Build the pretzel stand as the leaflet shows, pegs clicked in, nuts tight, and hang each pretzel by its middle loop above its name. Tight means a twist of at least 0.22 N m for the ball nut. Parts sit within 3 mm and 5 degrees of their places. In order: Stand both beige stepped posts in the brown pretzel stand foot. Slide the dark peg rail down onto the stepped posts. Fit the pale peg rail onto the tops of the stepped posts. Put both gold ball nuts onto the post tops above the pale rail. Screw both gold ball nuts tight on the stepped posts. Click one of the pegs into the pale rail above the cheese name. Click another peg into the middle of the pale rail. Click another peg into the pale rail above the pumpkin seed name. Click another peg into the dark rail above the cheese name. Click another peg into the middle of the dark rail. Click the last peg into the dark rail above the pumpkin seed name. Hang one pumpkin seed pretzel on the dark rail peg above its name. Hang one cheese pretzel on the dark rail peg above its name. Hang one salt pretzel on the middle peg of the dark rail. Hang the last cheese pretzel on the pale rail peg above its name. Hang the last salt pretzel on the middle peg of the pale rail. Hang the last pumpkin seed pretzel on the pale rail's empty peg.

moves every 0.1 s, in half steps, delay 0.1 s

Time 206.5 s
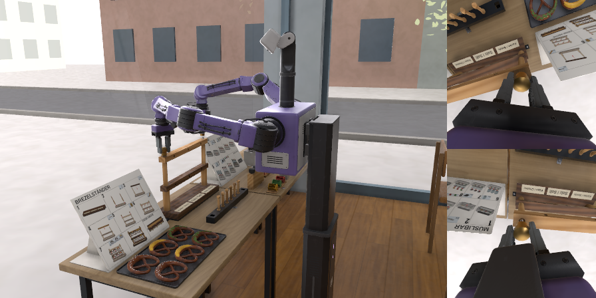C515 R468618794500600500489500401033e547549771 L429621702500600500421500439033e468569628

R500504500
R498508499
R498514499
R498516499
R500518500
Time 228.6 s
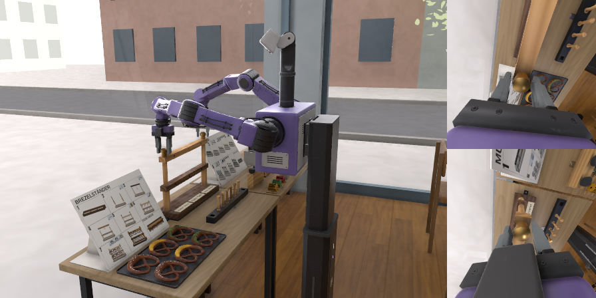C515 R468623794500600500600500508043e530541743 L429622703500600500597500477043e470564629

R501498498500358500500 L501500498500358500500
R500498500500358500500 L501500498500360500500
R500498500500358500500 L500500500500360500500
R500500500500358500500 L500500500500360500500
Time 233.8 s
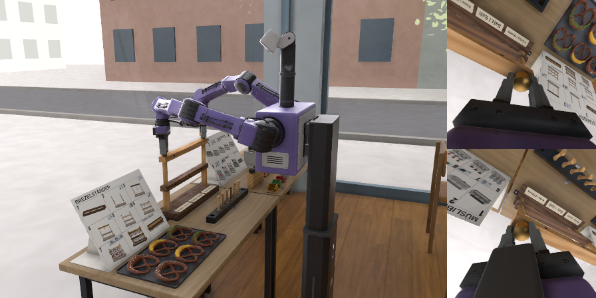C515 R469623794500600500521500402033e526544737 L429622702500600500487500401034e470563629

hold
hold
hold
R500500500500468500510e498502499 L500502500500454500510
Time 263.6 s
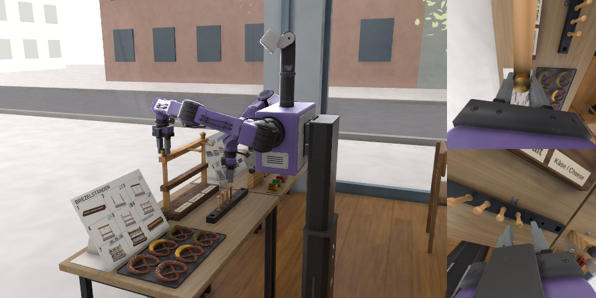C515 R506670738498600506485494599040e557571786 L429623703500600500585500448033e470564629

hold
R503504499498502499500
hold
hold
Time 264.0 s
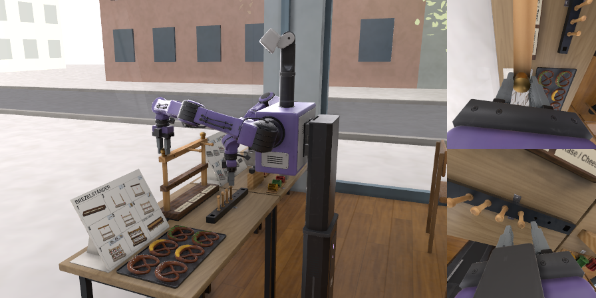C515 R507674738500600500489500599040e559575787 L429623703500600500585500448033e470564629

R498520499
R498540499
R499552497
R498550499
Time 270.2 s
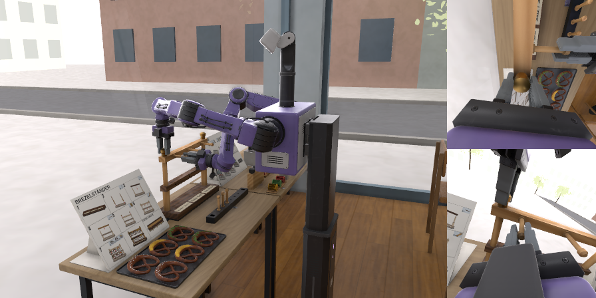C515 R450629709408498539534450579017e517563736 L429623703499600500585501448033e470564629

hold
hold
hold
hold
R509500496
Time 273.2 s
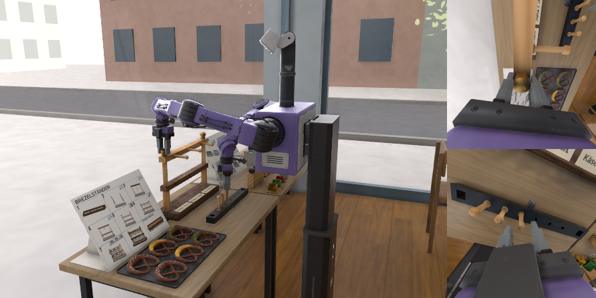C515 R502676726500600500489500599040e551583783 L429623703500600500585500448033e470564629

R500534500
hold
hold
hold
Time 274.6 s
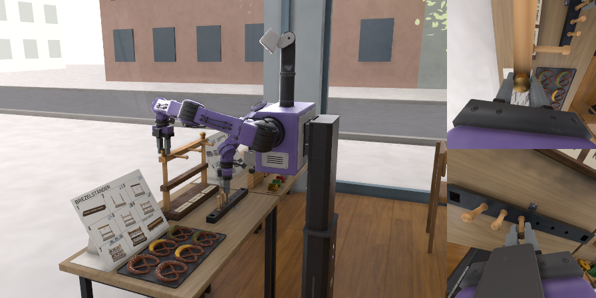C515 R502680726499600500489500599017e549585783 L429623703500600500585500448033e470564629

R478458556529486539500e538472519
R471482580543480557500
R466496595554476570500
R461496599557474578500e532504512
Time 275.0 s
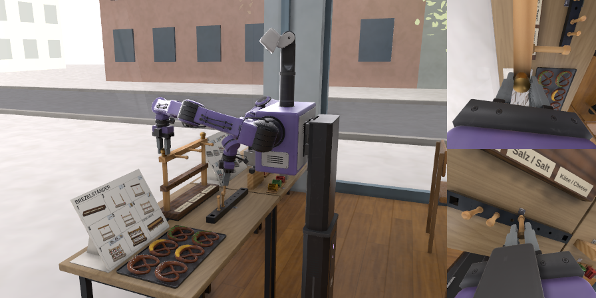C515 R499672734481597513484484597017e555580786 L429623703500600500585500448033e470564629

R461490599561474580500e526514511
R463486596561474580500e518526509
R467482593562474581500e510538503 Le500500500
R474480588563474579500e503548499
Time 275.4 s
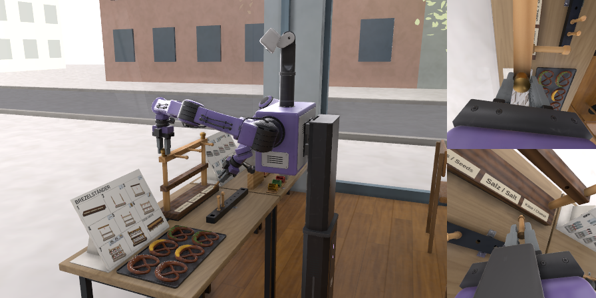C515 R492671752436567538488442581017e560582788 L429623703500600500585500448033e470564629

R482476580563476579500e494556495
R488474572561478575500e488558492
R482478558549480563500
R473484545534486544500
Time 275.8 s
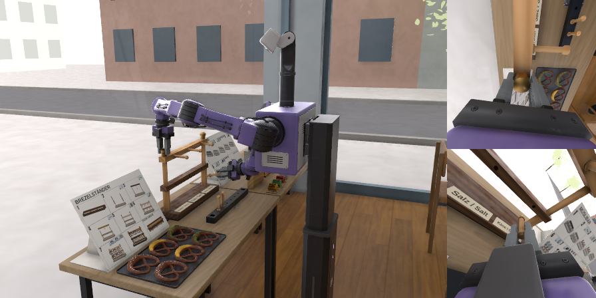C515 R488667765413524544507419558017e560589787 L429623703500600500585500448033e470564629

R475490528519492525500
hold
hold
R499500502502500501500
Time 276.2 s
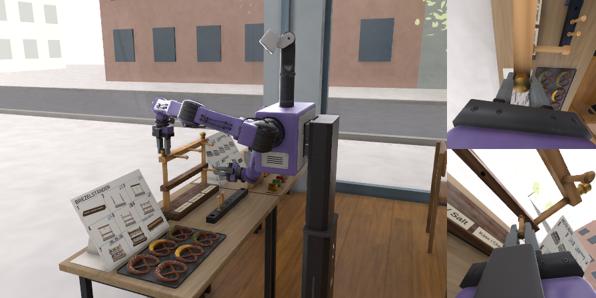C515 R485665770408500540520414546017e557593786 L429623703500600500585500448033e470564629

hold
hold
R496502503
R493502505
R485502508
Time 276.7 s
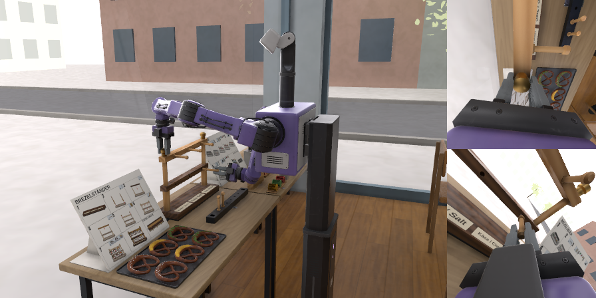C515 R484665771408499540520413546017e557594786 L429623703500600500585500448033e470564629

R479502512
R471500512
R466500514
R466500514
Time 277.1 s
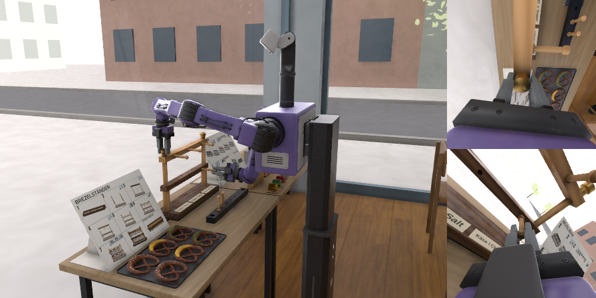C515 R481666772408499540521413546017e555593785 L429623703500600500585500448033e470564630

R465498516
R470498514
R477496511
R492498503 L500498500
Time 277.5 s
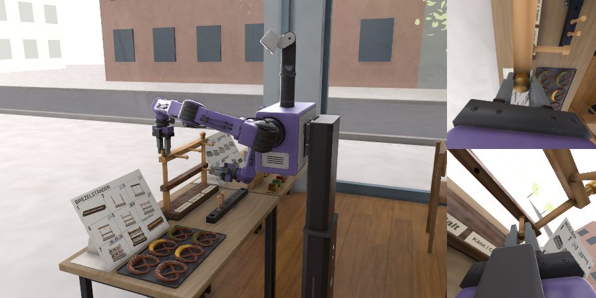C515 R478666774408500540520413546017e554593784 L429623703500600500585500448033e470564630

R504498496
R507498495
hold
R505498498 L500498500
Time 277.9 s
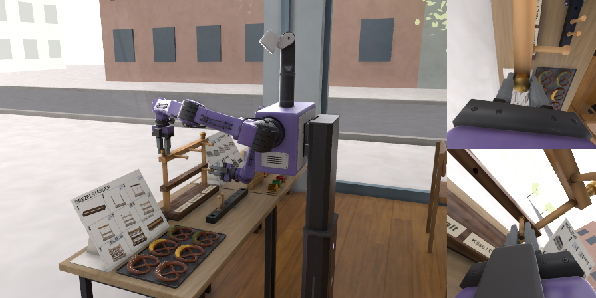C515 R477666774408500540520413546017e554593784 L429623703500600500585500448033e470564629

hold
hold
hold
R504500497501500503517
hold
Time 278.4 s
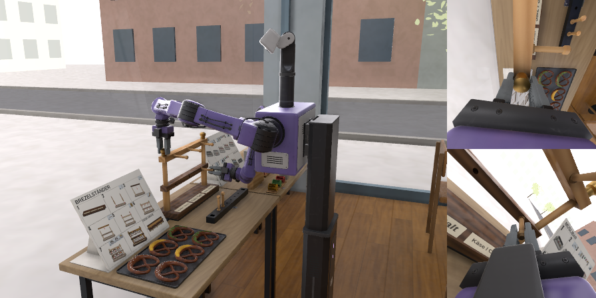C515 R478665774408500540520413546017e554593784 L429623703500600500585500448033e470564629

hold
R503498499500500500500
R513498496
R534500486e521506508
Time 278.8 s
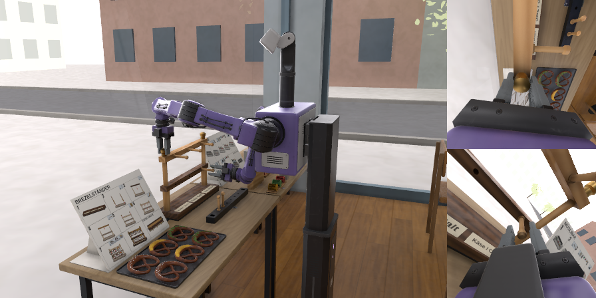C515 R478665773408499540521414546034e554593784 L429623703500600500585500448033e470564630

R558502473499502497500
R573502463496502496500
R568506449486506484500
R548510437472512466500
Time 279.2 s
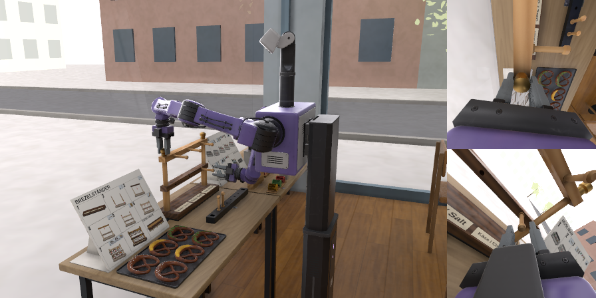C515 R486666770408500540520414546034e558594786 L429623703500600500585500448033e470564629

R523514422461518449500
R507516410451522437500e485460499
R503518401446524430506e479466494
R506514395442524428500e480470495
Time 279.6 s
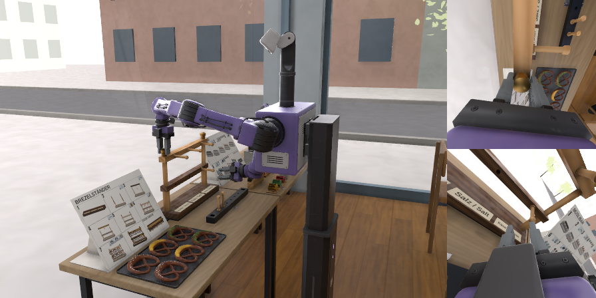C515 R491668759416529545505421561034e558589786 L429623703500600500585500448033e470564629

R510512391442522428500e477476493
R515508389440522427500e472482488
R518504388440522427500e468492484
R520498389440522427500e467504481
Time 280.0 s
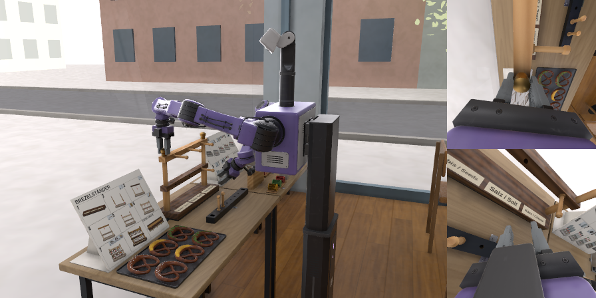C515 R492670742442572538488446583040e554585785 L429623703500600500585500448033e470564629

R520496389442522428500
R519498395445522432500
R516508410453518443500
R510524436465514458500
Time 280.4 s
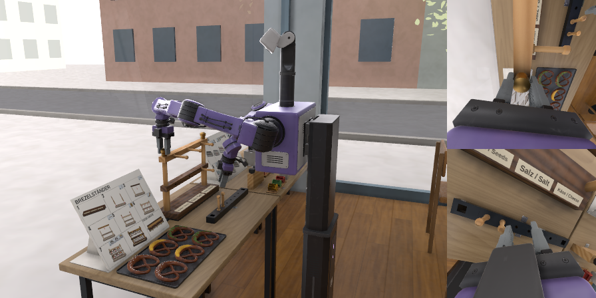C515 R495670724480597516484481597040e548586782 L429623703500600500585500448033e470564629

R507530463479508474500
R504524484
R503512495496502496500
hold
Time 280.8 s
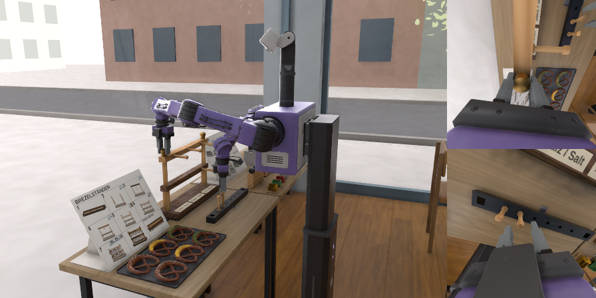C515 R497673715500600501488499599040e544591779 L429623703500600500585500448033e470564629

hold
hold
R500520500
R498538499
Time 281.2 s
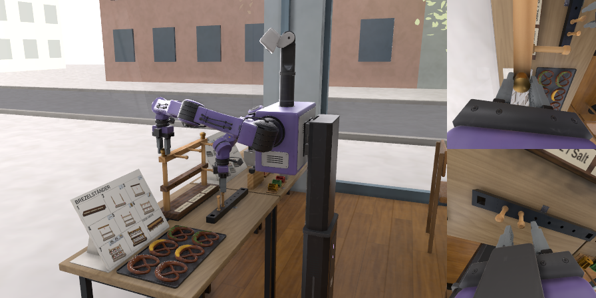C515 R497674715500600500488500599040e544591779 L429623703500600500585500448033e470564629

R498552499
R500548500e499532493
R500534500e502526496
Re503516499
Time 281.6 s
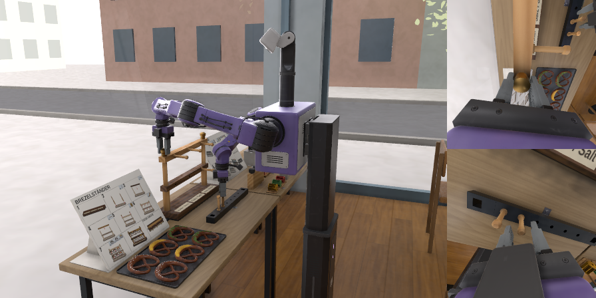C515 R497681715500600500488500599040e543595777 L429623703500600500585500448033e470564629

hold
hold
R503500499500500500460
hold
hold
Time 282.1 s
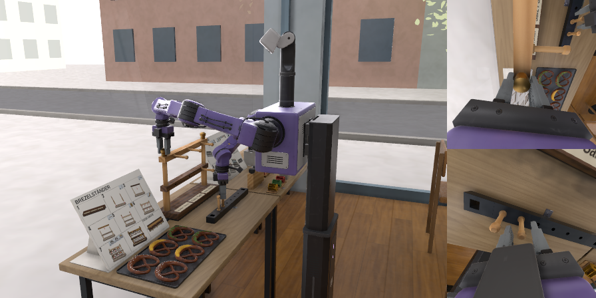C515 R497683715500600500488500599040e543597777 L429623703500600500585500448033e470564629

hold
hold
hold
hold
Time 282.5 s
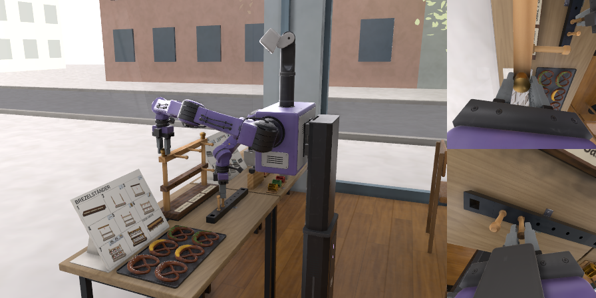C515 R497683715500600500488500599017e543597777 L429623703500600500585500448033e470564629

hold
R500474500
R499450502501500503500
R492434507506498510500
R483436516516494522500
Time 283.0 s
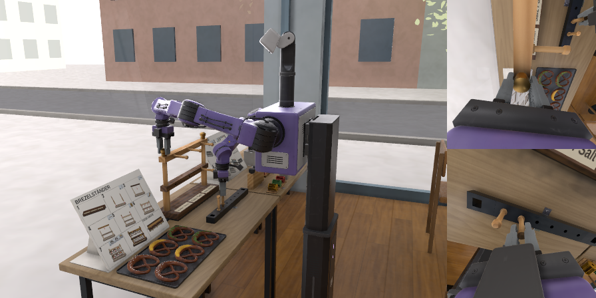C515 R497678715499600500488499599017e544595778 L429623703500600500585500448033e470564629

R467458530533486541500
R454482542547480557500e482468491
R446498549557476569500e471478481
R444498550561474575500e462484472
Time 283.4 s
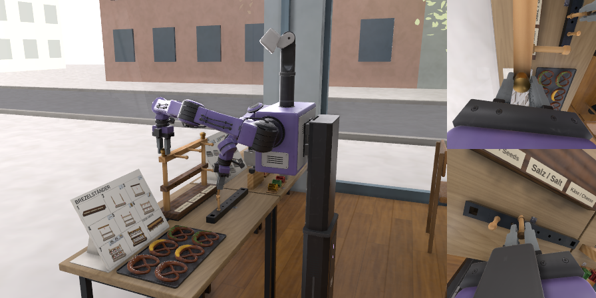C515 R491672720476595518484478596017e543588778 L429623703500600500585500448033e470564629

R442492549562474578500e454484463
R443484547561472580500
R448482545561472580500
R453480544561472580500e425498418
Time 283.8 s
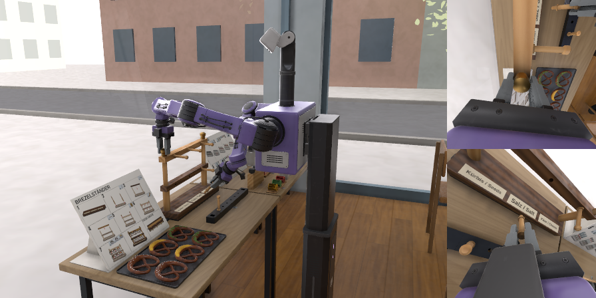C515 R482671729436566540488441580017e536585773 L429623703500600500585500448033e470563629

R462474539561474580500e423514403
R467470535558476576500
R465474529545480561500
R460480527532486543500
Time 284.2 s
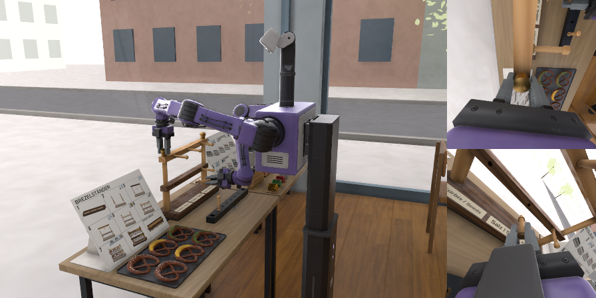C515 R476667736411518543510417555017e524586759 L429623703500600500585500448033e470564629

R469488518519494525500
R481494511
hold
hold
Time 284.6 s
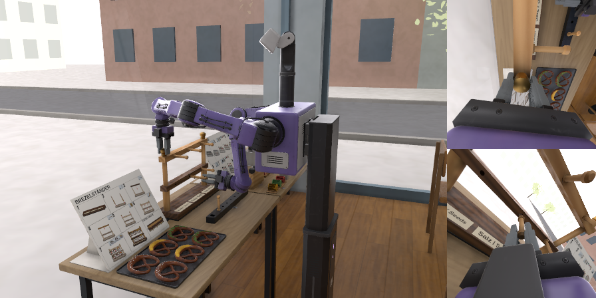C515 R471665738408500540521414546017e520589750 L429623703500600500585500448033e470564629

hold
R497500501500498500500
R494500504
R485500508
R476500512
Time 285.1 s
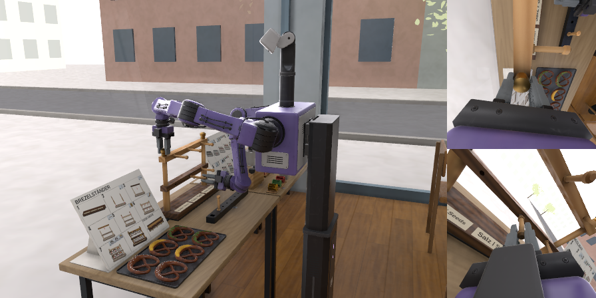C515 R470665739408499539520413546017e520589751 L429623703500600500585500448033e470564629

R470500514
R468500515
R466500514
R466498514
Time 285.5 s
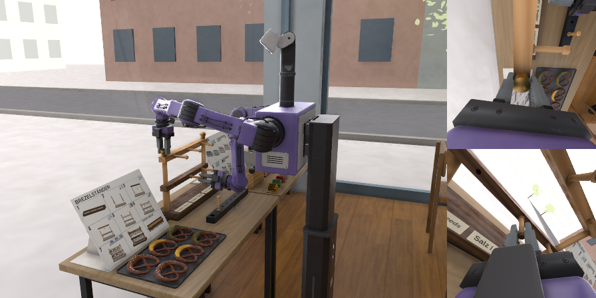C515 R466666741408499539520413546017e521589752 L429623703500600500585500448033e470564630

R471498512
hold
R496498504e503506504
R504498500e503504504
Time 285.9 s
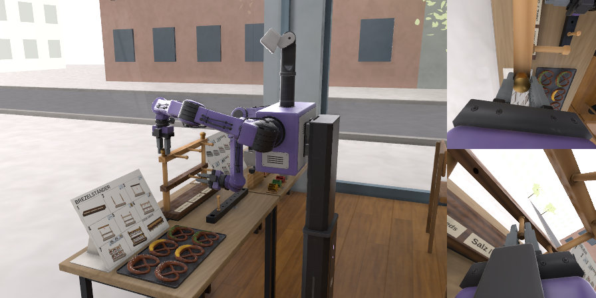C515 R463666742408500539520414546017e521589753 L429623703500600500585500448033e470564630

R507498499
hold
hold
hold
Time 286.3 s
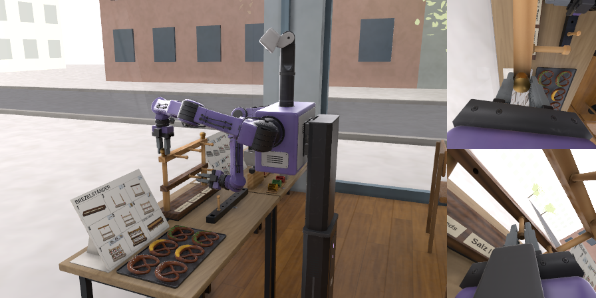C515 R464666742408499539520413546017e521589754 L429623703500600500585500448033e470564629

hold
R504500497502500501517
hold
hold
R500498500
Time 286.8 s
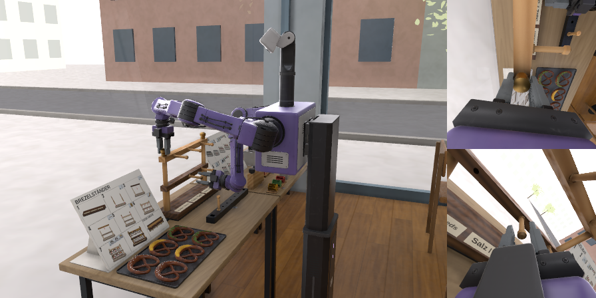C515 R464666741408499539520413545034e521590753 L429623703500600500585500448033e470564629

R503498499
R523498489
R548500480498500499500
R571502466491504496500
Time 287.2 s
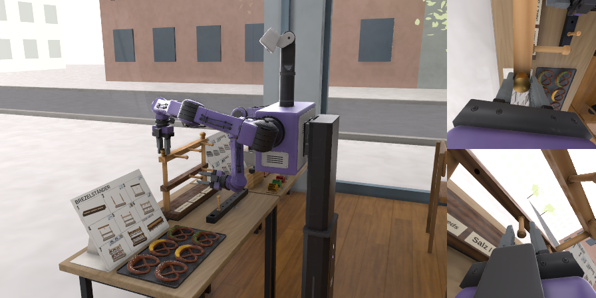C515 R466665741408499539521413545034e521589753 L429623703500600500585500448033e470564629

R578506461483510489500e492496485
R563512455466520474500e513496527
R540516455450530461506e537502568
R523516454435538452500e555508590
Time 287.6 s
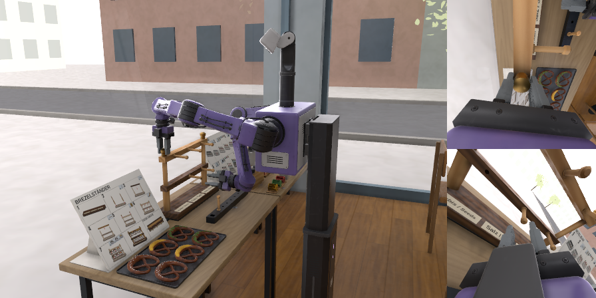C515 R477667734411512545516417554034e520588751 L429623703500600500585500448033e470564629

R518514451429540449500e562520587
R521510445428542448500e556524571
R526506439428542448500e554534558
R530502437428542448500
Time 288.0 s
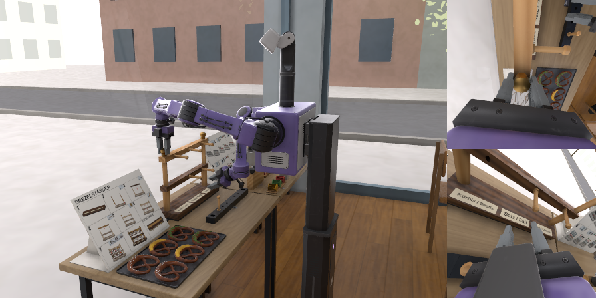C515 R481669726433554551511440579040e529591765 L429623703500600500585500448033e470564629

R532500436429542446500
R533498434429544446500
R534496432429544446500
R535500430430544447500e529556508
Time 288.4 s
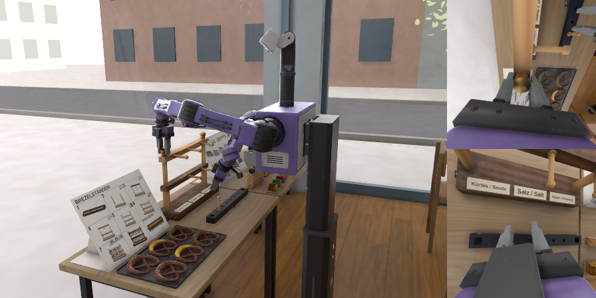C515 R486669715465587534520471594040e535597770 L429623703500600500585500448033e470564629

R533506434436542450500e529564501
R529520447449534459500
R521532463463524470500
R512530481
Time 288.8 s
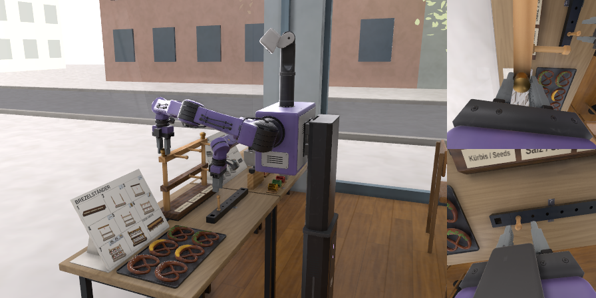C515 R491671705495600506537496593040e540606771 L429623703500600500585500448033e470564629

R506518492490506493500
hold
hold
hold
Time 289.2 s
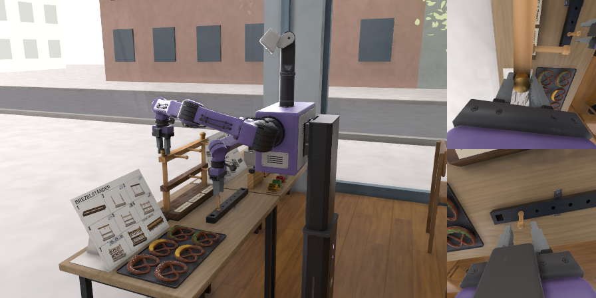C515 R492674704500600500540500592040e542610771 L429623703500600500585500448033e470564629

R498520499
R499540497
R501552498
R501550498
R500532500
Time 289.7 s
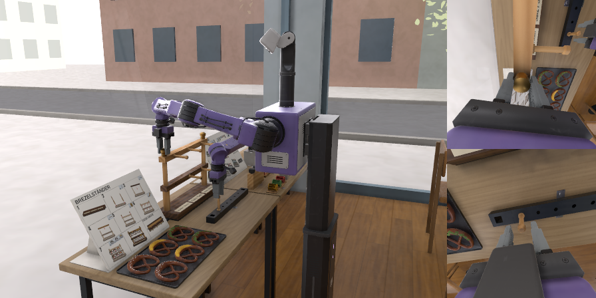C515 R492679703500600500540500592040e542612770 L429623703500600500585500448033e470564629

R500518500
hold
hold
hold
